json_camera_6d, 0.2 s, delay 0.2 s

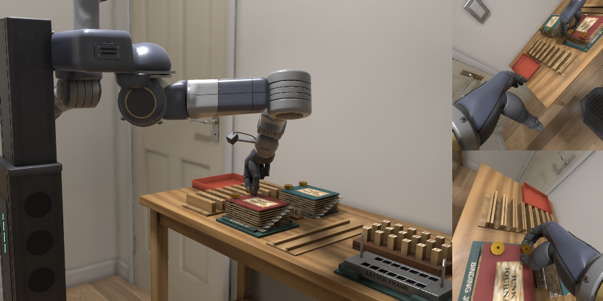R 79 115 1453, -1 98 18, -22 -18 96, 18, tips 15 30 124, 24 63 125, 6 64 125, -10 41 57, -22 41 52. L -270 -103 1592, -11 99 10, -92 -7 -39, 96, tips 15 12 123, 21 -106 124, 4 -106 125, -13 -107 122, -28 -104 102. Base. Camera 443, 2 -98 -18
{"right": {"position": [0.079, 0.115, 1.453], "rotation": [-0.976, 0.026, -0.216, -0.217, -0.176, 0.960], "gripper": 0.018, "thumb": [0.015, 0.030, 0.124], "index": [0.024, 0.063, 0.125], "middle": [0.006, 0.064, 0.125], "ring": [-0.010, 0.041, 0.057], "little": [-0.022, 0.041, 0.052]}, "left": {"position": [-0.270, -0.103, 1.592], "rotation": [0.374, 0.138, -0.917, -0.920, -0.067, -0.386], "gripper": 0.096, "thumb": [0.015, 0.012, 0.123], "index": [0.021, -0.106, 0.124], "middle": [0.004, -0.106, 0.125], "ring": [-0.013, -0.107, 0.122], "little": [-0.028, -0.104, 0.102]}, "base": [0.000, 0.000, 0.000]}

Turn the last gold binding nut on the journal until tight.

{"right": {"position": [0.079, 0.115, 1.454], "rotation": [-0.986, -0.042, 0.164, 0.169, -0.168, 0.971], "gripper": 0.004, "thumb": [0.016, 0.044, 0.120], "index": [0.022, 0.056, 0.123], "middle": [0.006, 0.057, 0.123], "ring": [-0.010, 0.043, 0.056], "little": [-0.022, 0.042, 0.051]}, "left": {"position": [-0.270, -0.103, 1.593], "rotation": [0.374, 0.138, -0.917, -0.920, -0.068, -0.386], "gripper": 0.096, "thumb": [0.015, 0.012, 0.123], "index": [0.021, -0.106, 0.124], "middle": [0.004, -0.106, 0.125], "ring": [-0.013, -0.107, 0.122], "little": [-0.028, -0.104, 0.102]}, "base": [0.000, 0.000, 0.000]}
